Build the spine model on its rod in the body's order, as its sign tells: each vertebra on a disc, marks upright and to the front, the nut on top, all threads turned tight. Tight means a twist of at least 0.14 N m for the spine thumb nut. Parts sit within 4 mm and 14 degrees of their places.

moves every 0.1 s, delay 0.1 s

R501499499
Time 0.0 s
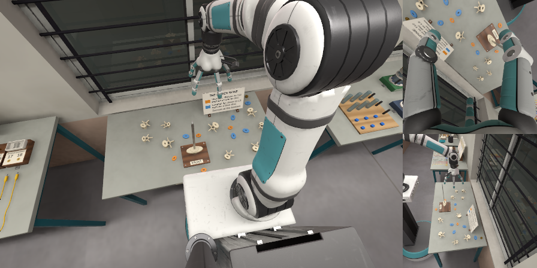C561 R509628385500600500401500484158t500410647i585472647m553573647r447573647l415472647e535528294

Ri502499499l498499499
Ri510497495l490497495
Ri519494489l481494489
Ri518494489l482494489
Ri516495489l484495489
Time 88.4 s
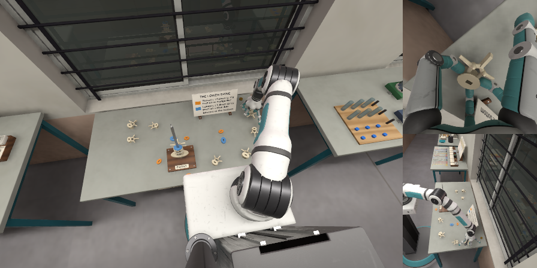C561 R584732421500600500401500487039t500471632i604466637m516521633r484521633l397466638e565593352

R472453478500525500500i495502504r504495497l503501502
R466455474500530500500i496501503l505502503
R462458471499533500500
R461460470499535500500i501500499
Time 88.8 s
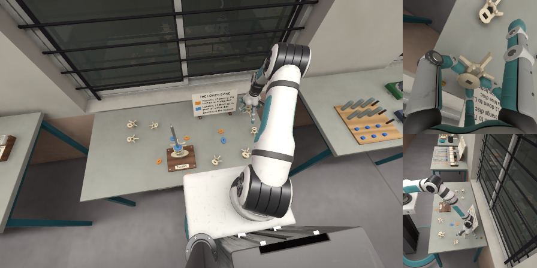C561 R572712411500600501403500526038t500471632i598468641m516521633r484521633l403468641e557569345

R460461469499536500500l503501502
R460461469499536500500
R460462469499536500500
R460462469499536501500
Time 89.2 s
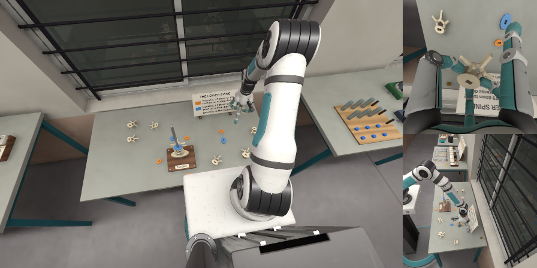C561 R554695398501600501431500572038t500471632i596469643m516521633r484521633l406470643e547551332

R460462469499535501500
R461462469499535500500
R461462469499535500500
R461462469499535501500
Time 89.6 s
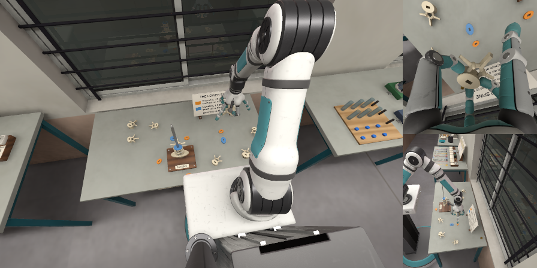C561 R537679385501600500478500598038t500471632i595469643m516521633r484521633l407470644e539537316

R461462469499534501500
R461462469499533501500m495496497r503495497l500500499
R460462469499533501500
R460462469499534501500t500505498l501500500
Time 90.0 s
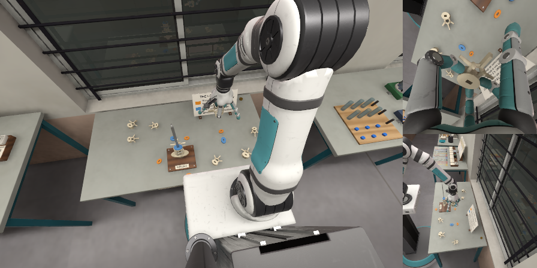C561 R519662372501600499529500596038t500471632i595469643m516520633r484520633l407470644e535529297

R460464468499534501500m496496497l504501502
R459465467499533501500
R458467466499533501500
R458469465499533501500
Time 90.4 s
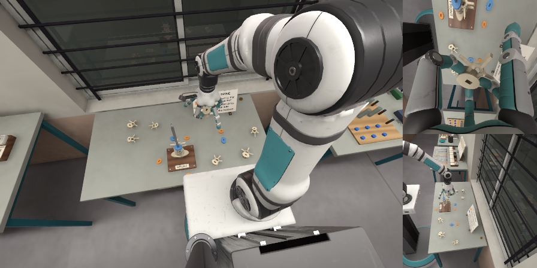C561 R501647358500600499572501569038t500471633i595469643m516520633r483520633l410471645e537525281

R458471464500533500500
R457473464500532500500
R458476465499530500500
R461480468499528500500
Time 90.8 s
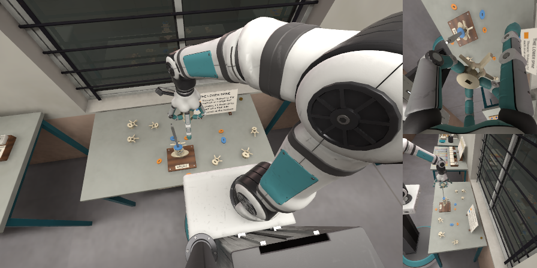C561 R483635342500600500596500527038t500471633i595469643m516520633r483520633l411471645e540524272

R470489476500522500500
R480498483499515500500
R490501492499508500500
hold
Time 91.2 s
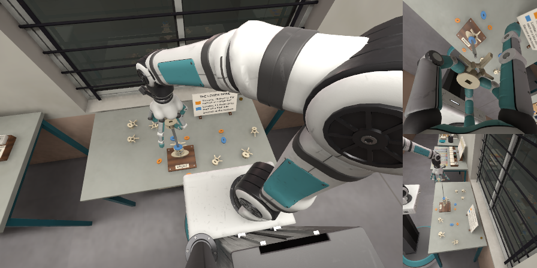C561 R471632332501600500600499498038t500471633i595469643m516520633r483520633l411471645e539524272

hold
R501498500500499501500
hold
R501499499
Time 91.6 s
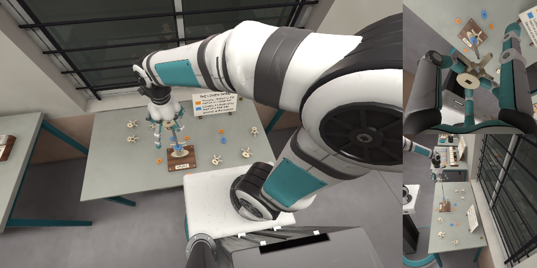C561 R471632332500600500600500498038t500471633i595469643m516520633r483520633l411471645e539524272

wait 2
R502499500
R502499501
hold
Rm497495497
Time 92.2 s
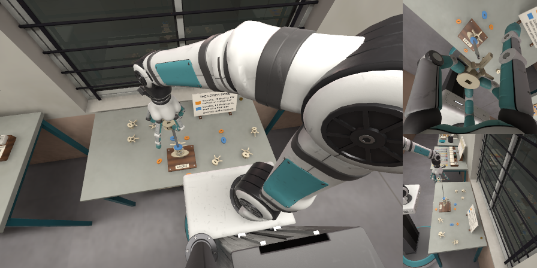C561 R471632333500600500600500498038t500471633i595469643m516520633r483520633l411471645e539524272

hold
hold
R501504506500503500500t500504498m497496497
R501509513500506500500t500503498m497497497r503497497
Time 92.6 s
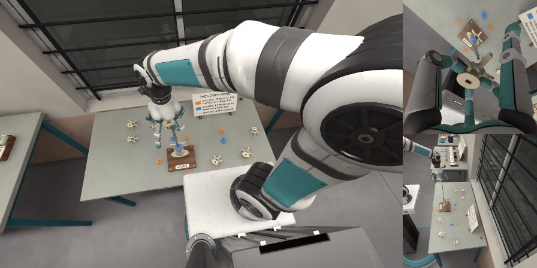C561 R471632333500600500600500498038t500471633i595469643m516520633r484520633l411471645e539524273

R500512517500507500500m497497498r503497498
R500513516500507500500
R501512510m497498498l499500499
R501509504501502501500i505498497
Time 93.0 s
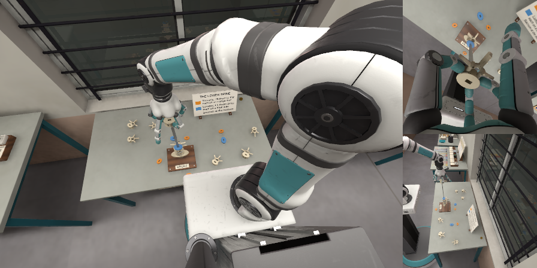C561 R470638340500600499599500487038t500470633i595469643m517519632r484520632l411471645e534525278

R501507501l498499499
R501506500l498499499
R502504499i504499497l498499499
Rt500503499m497499499r502498499l498499499
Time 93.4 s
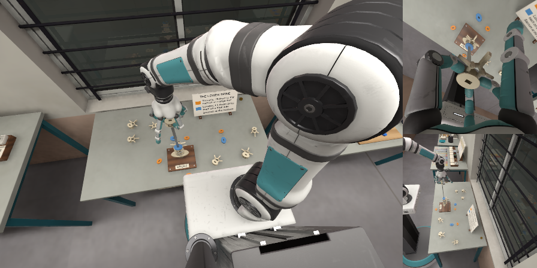C561 R470641340500600500599500486038t500470633i598468641m516519632r484520632l409470644e533525279

Ri504499497l497499498
Rl497499498
R501500499i505498496l497499498
R501506499
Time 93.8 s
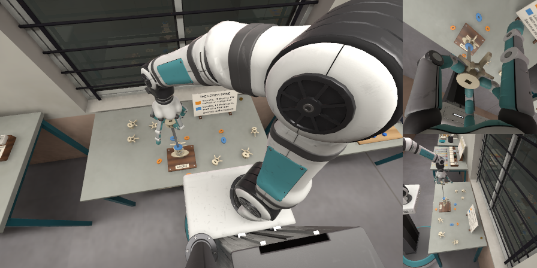C561 R470641340500600500599500487038t500471633i599468641m516520632r484520633l406469642e533525279

R501513500
R501516500
R501516500500500500500
R501516499500500497500
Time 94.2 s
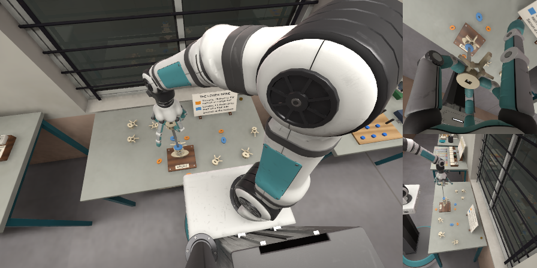C561 R470647340500600500599500487038t500471633i599468641m516520632r484520633l405469642e530526282

R501516499499500494500
R501514500499500490500
R500511500499500487500
R500511499498500484500
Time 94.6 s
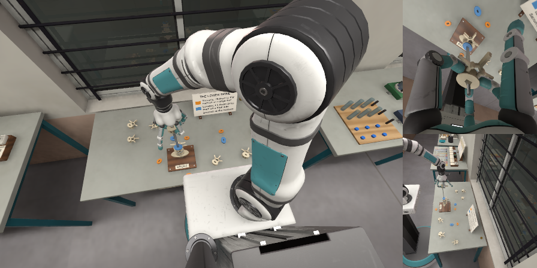C561 R471654340512599499598488487038t500471633i599468641m516520633r483520633l405469642e521529288

R500512499498500483500t500501499i505498496m498498499l498500499
R500514499498500482500r502496498
R500514499497500482500t500503499m498497498r503495497l499500500
R499515499497500482500i504499497l501500501
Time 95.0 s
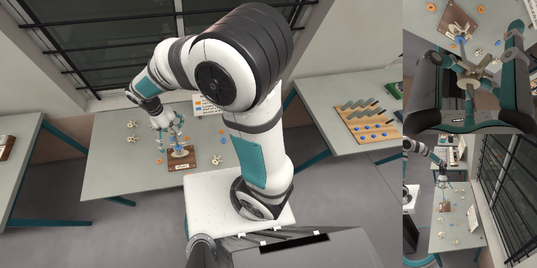C561 R471659340537593495592463487040t500470633i599468640m516521633r483521633l404469641e507536297

R498516500498500483500i503499498l502501502
R499528500499500488500t500501500m497496497l503501502
R500541499499500494500
R500547499r505492495
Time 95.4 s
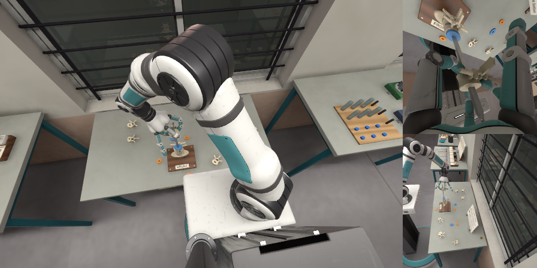C561 R471669340555583493582444488041t500472632i601467639m517522634r482523634l405469643e494547304

R500547499
R499543499
R499538499
R499529500m495496497
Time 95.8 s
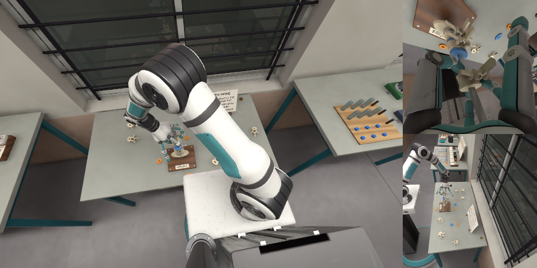C561 R471689340556582492581443489040t500472632i602467638m517521633r482522634l406470643e486558310

R499519500r505494496
R499509500
R499503499t500500501
hold
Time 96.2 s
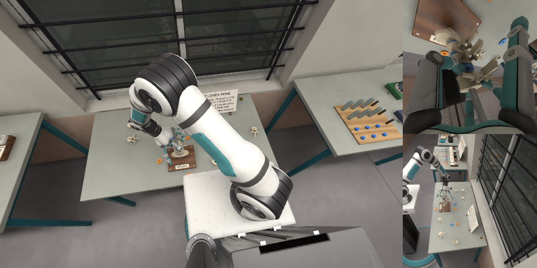C561 R471696340556582492582443489040t500473631i602467638m517522633r482523634l406470643e484561311

Rm495495496
Rt500499501m496496497r504495496
Rm499498499r502498499
R499502500t500499500m500500501r500499500
R498501500m500501500r499500500
Rt500498500
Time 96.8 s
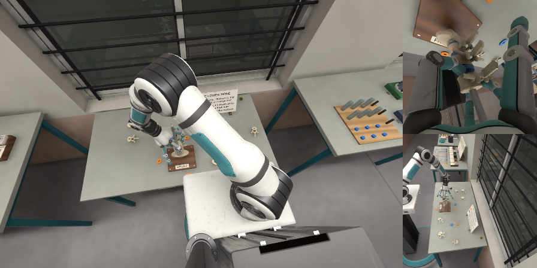C561 R471697340556583492582444489043t500474630i602467638m518524634r481525635l406470643e484561311

R499500499t500497501m500500499r500500499
R498498500t500495503m501501499r499501499
R492493500t500493505i503499497m503503501r498503501l494498496
R483488502i506498495m502503501l488496492
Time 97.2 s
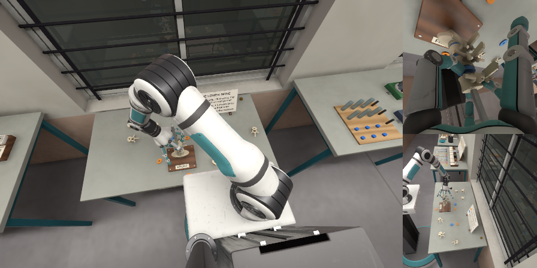C561 R469696340556583492582444489051t500469633i602467638m521527635r478528635l405469642e483561311

R468490504t500498501i508498493r501501500l487496491
R454495506500500501500r503499498l489496492
R447501505501500507500t500500501i507498494m499499499l492497493
R445504504502501514500r501499499l495498495
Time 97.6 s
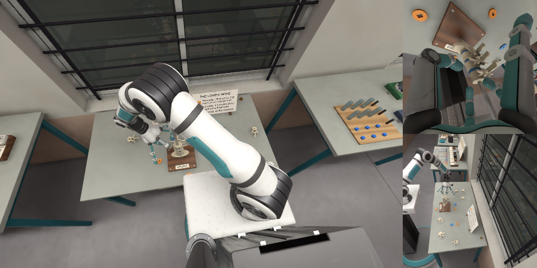C561 R451694343552585493584447488054t500467634i606466635m521528635r479529635l391465632e479567310

R444506503503502520500t500500501i506498495r501499500l497499497
R445508503504502523500
R448508503504502525500i503499497
R452507502504502525500
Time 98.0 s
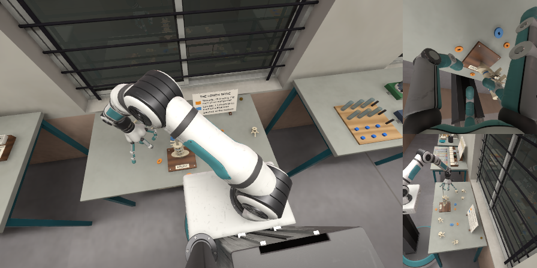C561 R425698344523597496596476484052t500467635i612464630m520528635r480528635l388463629e477569308

R462505501504502521500
R472504501503502516500
R486502500502501509500
R497500500
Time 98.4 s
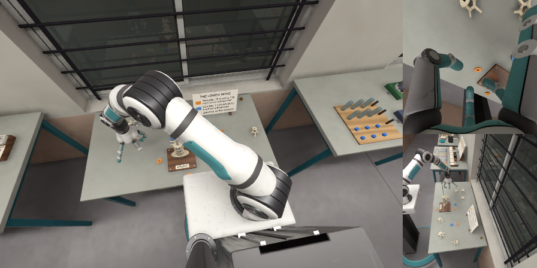C561 R412701345501600500598499481052t500467635i613464629m520528635r480528635l388463629e476568308

hold
R502498499500500501500
hold
R501499499
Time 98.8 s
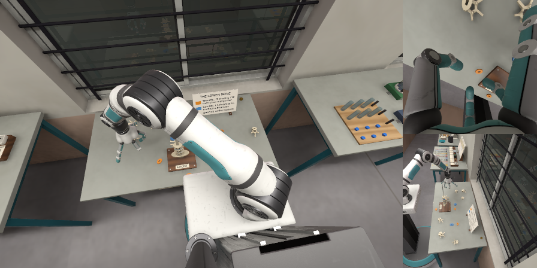C561 R412700345500600500598500481052t500467635i613464629m520528635r480528635l388463629e477568307

hold
B500504500
B500510500
B500518500
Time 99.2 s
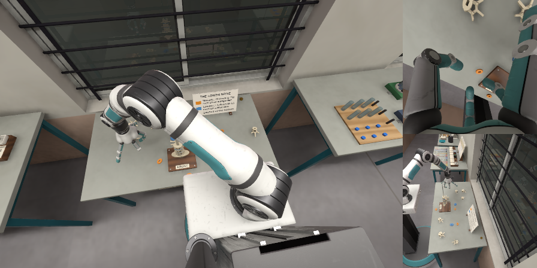C561 R411700345500600500598500481052t500467635i613464629m520528635r480528635l388463629e476568307

B500525500
B500532500
B500538500
B500543500
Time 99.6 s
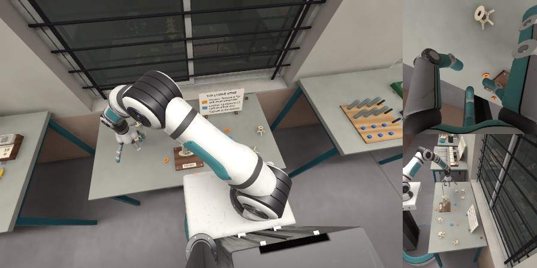C561 R411701345500600500598500481052t500467635i613464629m520528635r480528635l388463629e476568307

B500547500
B500551500
B500554500
B500556500
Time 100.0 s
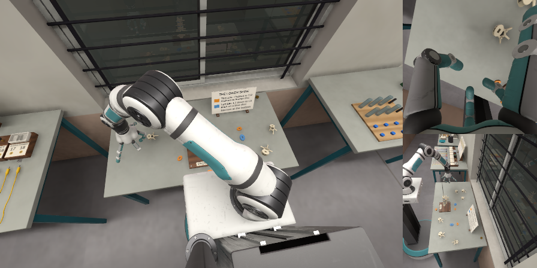C561 R411701345500600500598500481052t500467635i613464629m520528635r480528635l388463629e476568307

B500557500
B500557499
B500557499
B500556500
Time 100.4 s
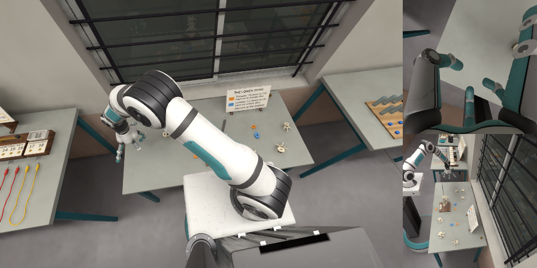C561 R412701345500600500598500481052t500467635i613464629m520528635r480528635l388463629e477568308

B500553500
B500549500
B500545500
B500540500
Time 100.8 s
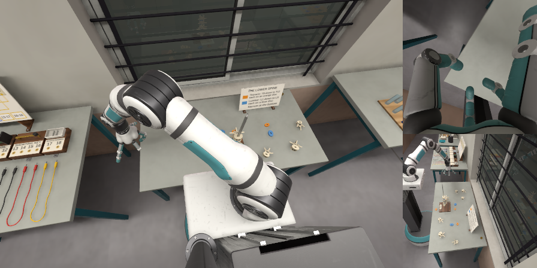C561 R412701345500600500598500481052t500467635i613464629m520528635r480528635l388463629e477568308

B500534500
B500528500
B500522500
B500515500
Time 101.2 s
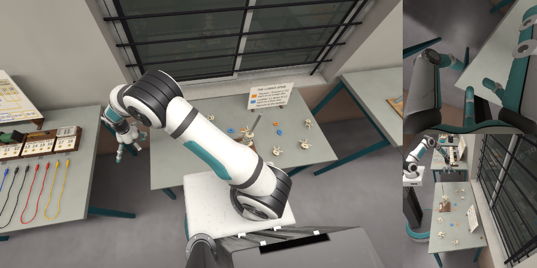C561 R412700345500600500598500481052t500467635i613464629m520528635r480528635l388463629e477567308

B500507500
hold
hold
hold
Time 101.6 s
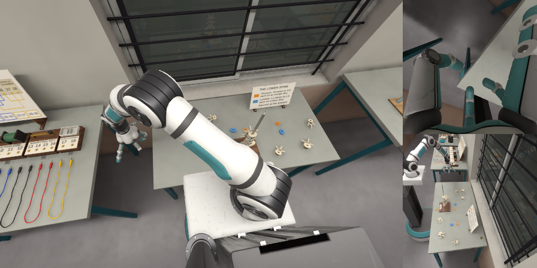C561 R412700345500600500598500481052t500467635i613464629m520528635r480528635l388463629e477567308

hold
hold
hold
hold
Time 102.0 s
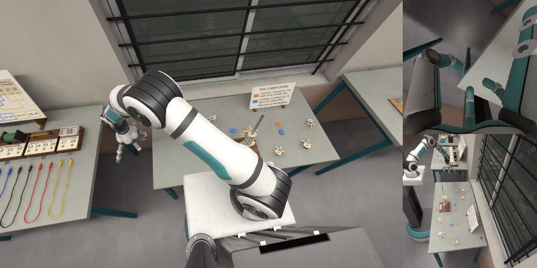C561 R412701345500600500598500481052t500467635i613464629m520528635r480528635l388463629e477568308

R513501504t500502497m498498498r501498498
R527503510500501500500t500502498i499500500m498498499r501498499
R540505516t500501499i500499500m499499499r501499499
R549506520500502500500i500499500m499499499r501499499
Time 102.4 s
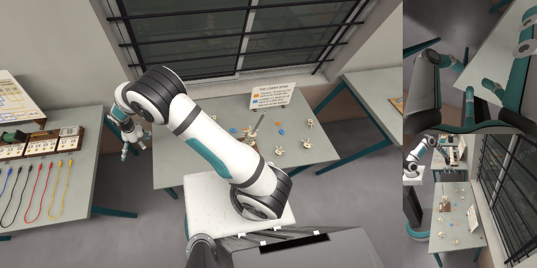C561 R422702349500600500598500480048t500468633i612464630m519526633r481526634l388463629e481565311

R554507521500502500500t500503499i496501503m498497498r502497498l504501503
R556508522500502499500t500499500i500501500m500500499r500500499l499500500
R557509523500502499500t500500499i501500499
R557508523
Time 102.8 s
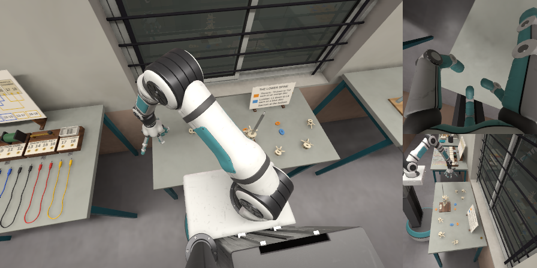C561 R446706359500600500597500477047t500468633i611464630m518525632r482525632l388464629e490561318

R557508523500501499500
R556508523500502499500
R556509523
R556509524501501499500
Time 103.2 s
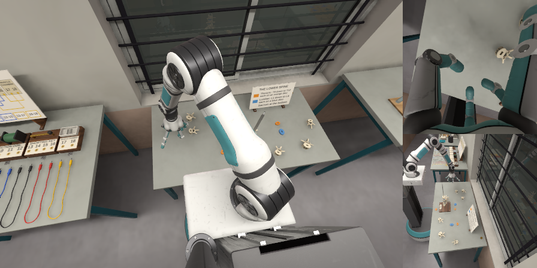C561 R470710370501600499597499475048t500469632i613463629m519526632r481526633l387463629e501560327

R557509524500501499500
R556508524500501499500
R556508523500501499500
R557508522501501499500
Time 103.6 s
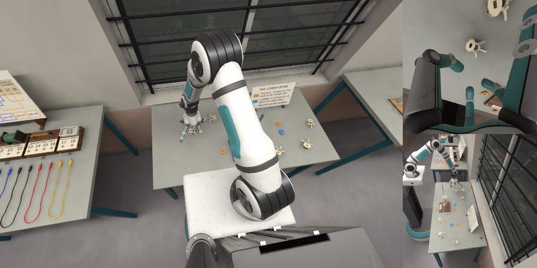C561 R495715381502600499596498474048t500469632i613463629m519526632r481526633l387463629e513563336

R558508520501502499500
R558507518
R559507515500502500500
R560507510500503500500
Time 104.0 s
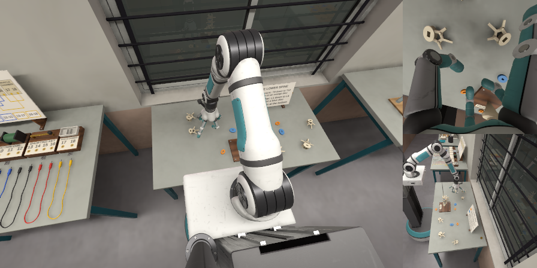C561 R520718389502600499596498471048t500469632i613463629m519526632r481526633l387463629e528565343

R561506505501503500500
R561505501501503501500
R557509498501504501500
R549514497501503501500
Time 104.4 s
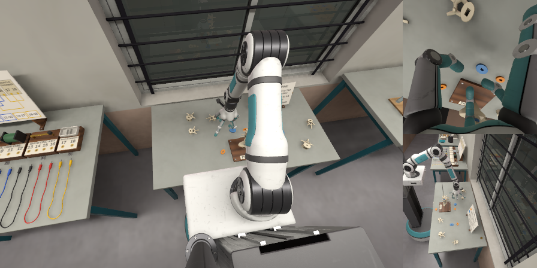C561 R546722390500600500594500466048t500469632i613463629m519526632r481526633l387463629e545568345

R530520497500502500500
R513522499
R503514499
R500504499
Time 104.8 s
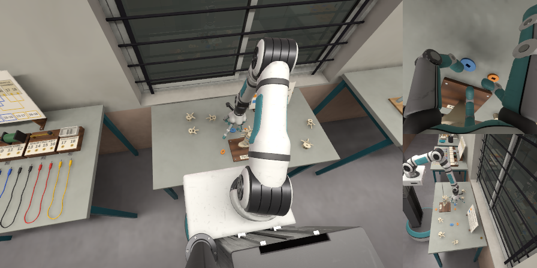C561 R554730390500600499593500464048t500469632i613463629m519526632r481526633l387463629e550574348

R500499499501500500500
hold
hold
R499508499500501500500
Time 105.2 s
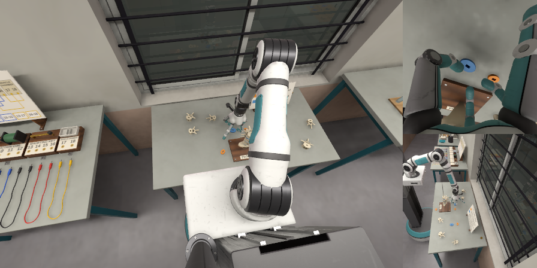C561 R554730390500600500593500464048t500469632i613463629m519526632r481526633l387463629e550574348

R498516499500502500500
R498522499500502500500
R499522499
R499519499
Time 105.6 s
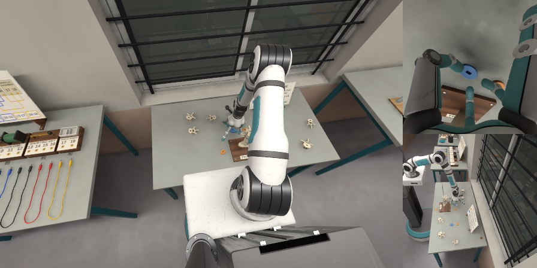C561 R553739389500600500593500462048t500469632i613463629m519526632r481526633l387463629e550582352

R500514499
R500508499500501500500
hold
Rt500499501m500500501
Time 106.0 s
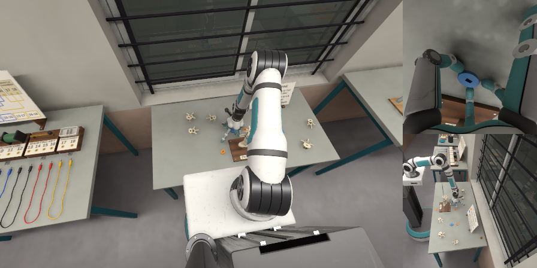C561 R553743390500600500592500461047t500469632i613463629m519526632r481526632l387463629e550585353

Rr500500501
Rt500500501m499499501r501499501
Rt500504501m497496501r503496501
Rt500507500m495493500r505493500
Rt500510500m494492500r506491500
Rt500504500m494492500
Rt500502499i499501501m500499499r500499499l502500501
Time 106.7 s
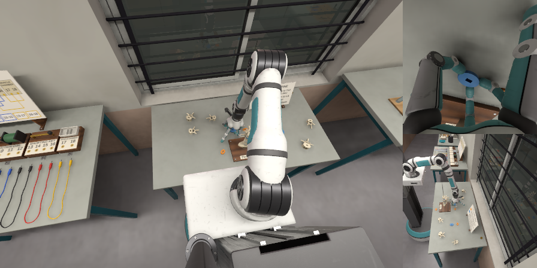C561 R553743390500600500592500461037t500474634i613463629m515521633r485521633l387463629e550585353

Rt500503497i494502505m499499497r501498497l505502505
Rl506502505
Ri494502505l506502505
Ri494502505r502498499l506502505
